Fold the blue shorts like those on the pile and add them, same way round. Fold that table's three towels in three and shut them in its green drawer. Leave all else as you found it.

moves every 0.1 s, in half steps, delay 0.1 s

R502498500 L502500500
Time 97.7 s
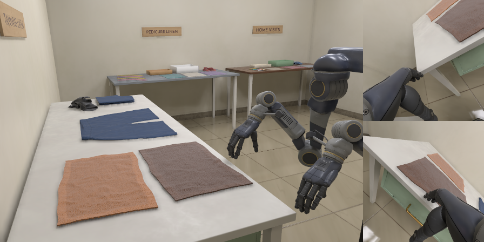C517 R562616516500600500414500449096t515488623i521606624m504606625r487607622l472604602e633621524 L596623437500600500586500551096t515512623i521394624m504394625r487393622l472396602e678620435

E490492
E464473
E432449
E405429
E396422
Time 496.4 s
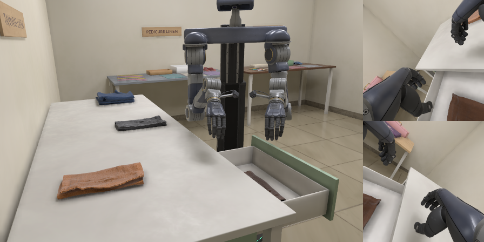C517 R535598521498598480510480402047t515516625i521577625m504578626r487577621l472580609e511599615 L585598515497598480535520592047t515484624i521422625m504423625r487422622l473420610e626598606

B508468536
B506475528
B504483519
B502491510
hold
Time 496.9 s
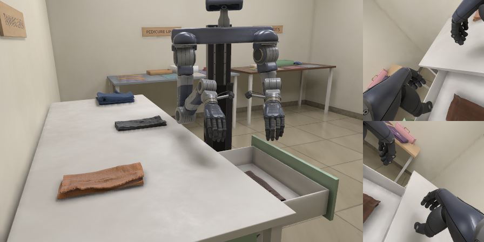C517 R534598516500598480519480404047t515516625i521577625m504578626r487577621l472580609e501599608 L585598514499598479526520594047t515484624i521422625m504423625r487422622l473420610e616598609

hold
hold
hold
hold
R483500496t500497500i500503500m500503500r500504500l500503500 L498500500500498500500t500501500i500498500m500498500r500498500l500498500
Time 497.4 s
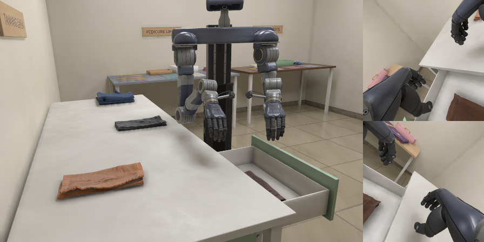C517 R535598516499598480519480404047t515516625i521577625m504578626r487577621l472580609e501599608 L585598515499598479526520594047t515484624i521422625m504423625r487422622l473420610e617598609

R468498490502500500500t500493500i500507500m500507500r500507500l501506500 L498500502502496500500
R449500483504498499500r500507500 L496500503504494499500
R436500476506498499500t500496500l500504500 L494502503504494501500
R430502473506498499500l500501500 L494502501504494501500
R430502473504498499500 L494502501506492499500
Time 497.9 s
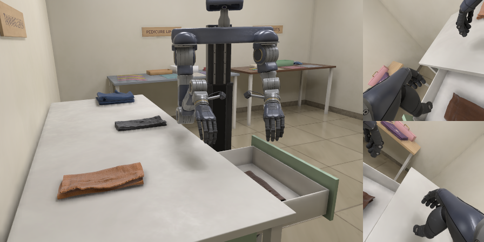C517 R520599511500599484520484403060t515510625i521584625m504585626r487585621l472587609e501599604 L585599515500598483521517596049t514485624i521420625m504421625r487420622l473418610e617597607

R430504473504498499500 L494502503506492499500
R430504475506498499500 L494502503504492501500
R430504475506498499500 L496502503504492501500
R432504475504498499500 L494502503506492501500
R432506473504500499500 L494502501506492499500
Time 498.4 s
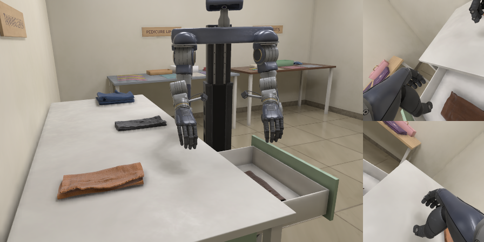C517 R501600503501599489523489403060t515509625i521584625m504585626r487585621l473587609e498597596 L583600515500599488513512598049t514485624i521420625m504421625r487420622l473418610e617596603

R432506473506500499500 L496502501504492499500
R432506475506498499500 L494502503504494501500
R430506475504498499500 L494502503506494501500
R432506475504498501500 L494502503506492501500
R432508473 L494504503506490501500
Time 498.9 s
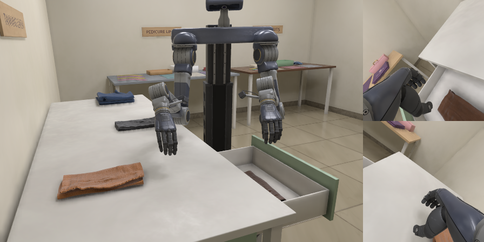C517 R482602496502600494524494403060t515509625i521584625m504585626r487585621l473587609e493593585 L581601515501600493506507600049t514485624i521420625m504421625r487420622l473418610e617595599

R430510473502500502500 L496502501506490499500
R430510473504500501500 L494502501506490499500
R430512473504500501500 L494504503506492501500
R432514475502500502500 L494504503506492501500
R436518476502498502500 L494502503506490501500
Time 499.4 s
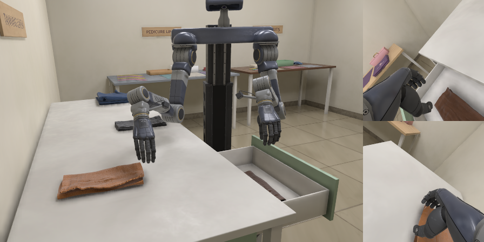C517 R463606488501600498524498403060t515509625i521584625m504585626r487585621l473587609e485587576 L580602515501600499497501600049t514485624i521420625m504421625r487420622l473418610e617594595

R440522478502498502500 L494502503506490501500
R445532479502500502500 L494504501506490501500
R451540484 L496504501506490501500
R471540492 L498502502
R492534499 L500500502502498500500
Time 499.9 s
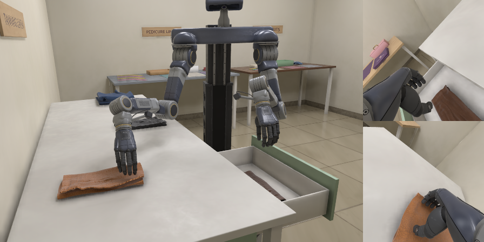C517 R449616483501600500525500403060t515509625i521584625m504585626r487585621l473587609e478582571 L578603515500600505489495599049t514485624i521420625m504421625r487420622l473418610e616593592

R500518502
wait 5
Ri499500500
Rm500499500 L503498504
hold
Rm500499499
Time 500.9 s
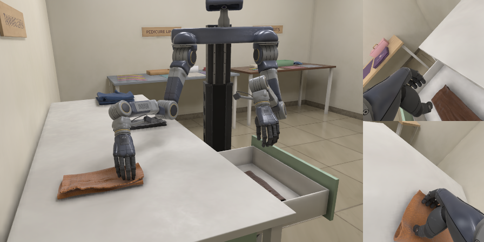C517 R449618483500600500525500403060t515510624i520584625m504584625r487585621l473587609e479582571 L578603516500600505489495599049t514485624i521420625m504421625r487420622l473418610e616593591

Rt500499499
Ri500501500
hold
R502500502t500499500
Ri501500500
hold
R500502502t500500501m500500501
hold
Ri500501500m500501501
hold
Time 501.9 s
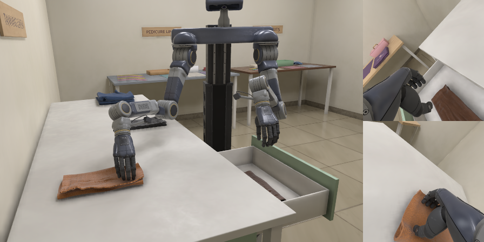C517 R449619483500600500525500403060t515509625i521584625m504584626r487585621l473587609e479582571 L578603516500600505489495599049t514485624i521420625m504421625r487420622l473418610e616593591

R502500502
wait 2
R505500503
R507500505m500501500
R511500507
R517500508
R521500509
R526500511
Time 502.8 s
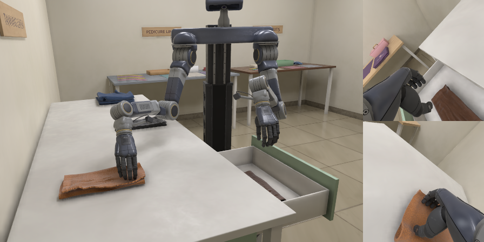C517 R451618484500600500525500403060t514510625i521585625m504585625r487585621l473587609e480584573 L578603516500600505489495599049t514485624i521420625m504421625r487420622l473418610e616593591

R530500512
R534500513
R538502515t501499499m500500499
R538502515t502499499
R538500515
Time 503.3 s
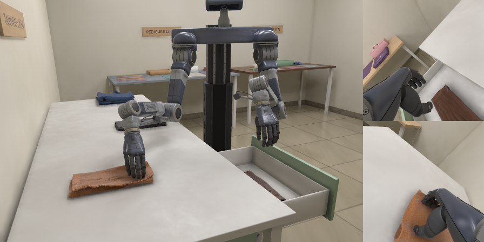C517 R459619487500600500525500403060t514509624i521585625m504585625r487585621l473587609e485588577 L578603516500600505489495599049t514485624i521420625m504421625r487420622l473418610e616593591

R538500515t502499500
R536502513
R532502514i499500500m500499501
R528502512t501499501
R523500509
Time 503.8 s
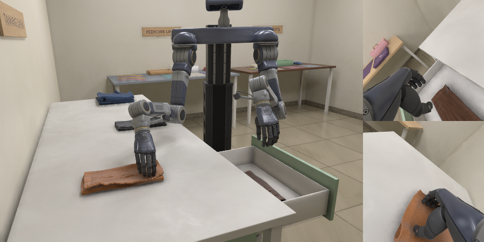C517 R468619490500600500525499403060t515509624i521584625m504584625r487585621l473587609e489591582 L578603516500600505489495599049t514485624i521420625m504421625r487420622l473418610e616593591

R517500508
R509502505i501500500
hold
Rm500501500
Ri501501500
R506502503t501500500
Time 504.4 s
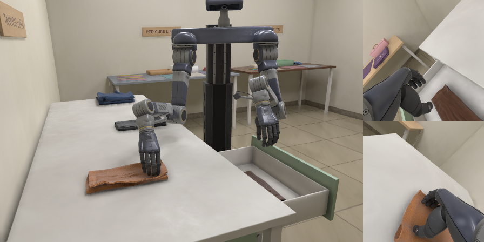C517 R470619491500600500525500403060t515509625i521584625m504584625r487585621l473587609e490591582 L578603516500600505489495599049t514485624i521420625m504421625r487420622l473418610e616593591

R513500506
R521500509m501501500
R530502512i500501500
R536502515
R543500516
